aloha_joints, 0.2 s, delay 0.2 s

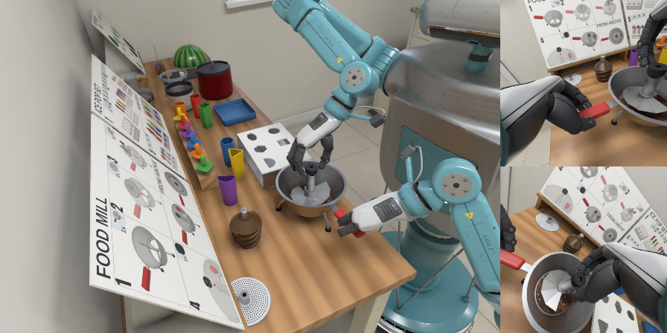R joints 149 29 -116 138 80 -78 119, 439 -120 930, 0 0 -100, 97 -23 0, 37, tips 15 20 125, 23 73 126, 6 73 126. L joints 52 22 -41 142 31 -102 78, 443 31 876, -1 -50 -87, -100 1 1, 18, tips 15 -27 124, 23 -60 126, 6 -61 125. Torso joints 162. Base. Camera 799 338 1404, -31 -71 -63, -89 45 -8
[0.910, 0.391, -0.722, 2.472, 0.537, -1.789, 1.356, 0.19, 0.015, -0.027, 0.124, 0.023, -0.060, 0.126, 0.006, -0.061, 0.125, 2.609, 0.510, -2.021, 2.411, 1.402, -1.360, 2.085, 0.39, 0.015, 0.020, 0.125, 0.023, 0.073, 0.126, 0.006, 0.073, 0.126, 0.162, 0.000, 0.000, 0.000]

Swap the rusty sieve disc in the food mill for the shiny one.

[0.909, 0.392, -0.723, 2.469, 0.536, -1.785, 1.354, 0.04, 0.018, -0.052, 0.116, 0.021, -0.046, 0.121, 0.006, -0.051, 0.121, 2.576, 0.214, -2.037, 2.082, 1.866, -1.637, 2.735, 0.39, 0.015, 0.020, 0.125, 0.023, 0.073, 0.126, 0.006, 0.074, 0.126, 0.163, 0.000, 0.000, 0.000]
